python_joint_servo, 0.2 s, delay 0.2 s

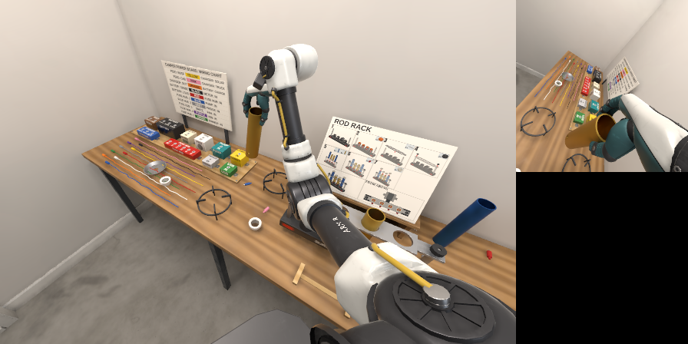R joints 56 20 95 32 -106 -6, 596 -312 468, 15 4 -99, 95 25 16, 43, tips 15 16 125, 24 73 125, 7 74 125, -10 43 56, -22 41 51. Torso joints 454. Base. Head -28 42. Camera 69 -43 763, 65 -35 -67, -47 -88 0
arm.servo_j([0.982, 0.355, 1.665, 0.555, -1.842, -0.099])
arm.gripper.move(0.043)
arm.move_thumb(0.015, 0.016, 0.125)
arm.move_index(0.024, 0.073, 0.125)
arm.move_middle(0.007, 0.074, 0.125)
arm.move_ring(-0.010, 0.043, 0.056)
arm.move_little(-0.022, 0.041, 0.051)
torso.move(0.454)
base.move(0.000, 0.000, 0.000)
head.move(-0.487, 0.733)

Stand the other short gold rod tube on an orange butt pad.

arm.servo_j([0.984, 0.353, 1.662, 0.551, -1.842, -0.101])
arm.gripper.move(0.028)
arm.move_thumb(0.016, 0.039, 0.120)
arm.move_index(0.023, 0.063, 0.124)
arm.move_middle(0.007, 0.061, 0.121)
arm.move_ring(-0.010, 0.043, 0.055)
arm.move_little(-0.021, 0.041, 0.051)
base.move(-0.089, -0.045, 0.001)
